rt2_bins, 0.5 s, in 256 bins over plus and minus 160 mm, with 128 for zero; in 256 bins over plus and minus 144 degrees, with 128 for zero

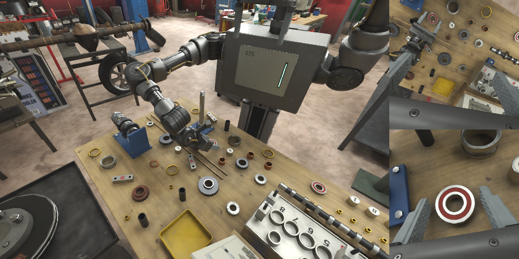R 321 -105 19, -71 26 -65, 34 94 0, 67. L 317 0 486, 0 0 -100, 0 100 0, 110. Base. Camera 853 143 618, -63 -40 -67, -54 84 0

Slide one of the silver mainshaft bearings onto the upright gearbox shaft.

0 128 128 128 128 128 128 162 128 128 128 128 128 128 0 128 128 128
